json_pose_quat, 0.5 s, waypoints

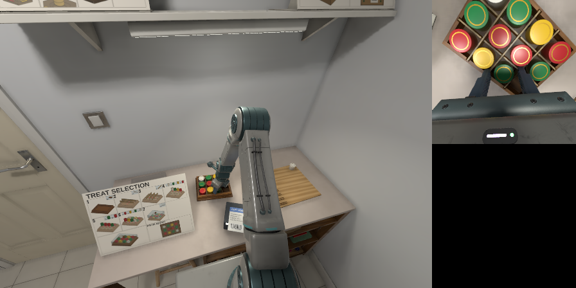R 551 -20 51, 14 11 -98, 63 -77 0, 50. Base. Head -14 40. Camera 6 129 856, 74 -19 -64, -24 -97 0
{"arm": {"position": [0.551, -0.020, 0.051], "rotation": [0.028, -0.938, -0.335, -0.082], "gripper": 0.050}, "base": [0.000, 0.000, 0.000], "head": [-0.245, 0.698]}

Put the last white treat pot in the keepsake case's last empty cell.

{"arm": {"position": [0.554, -0.044, 0.087], "rotation": [0.026, -0.944, -0.318, -0.083]}}
